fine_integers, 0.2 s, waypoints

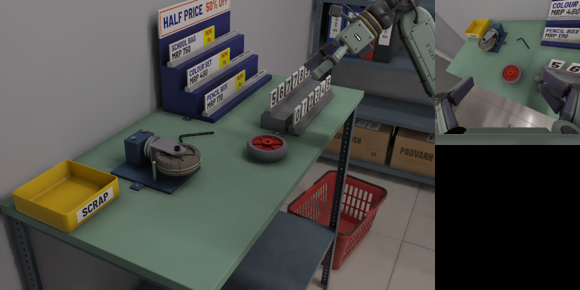R 464 -422 200, 72 16 -67, -3 -96 -26, 120. Base. Camera 585 584 559, 8 -87 -48, -100 -9 0
46400,-42242,19989,-26681,1894,-11395,11997,0,0,0

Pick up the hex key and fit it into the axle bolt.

46524,-42318,19862,-26673,1888,-11355,12000,2067,-1735,0
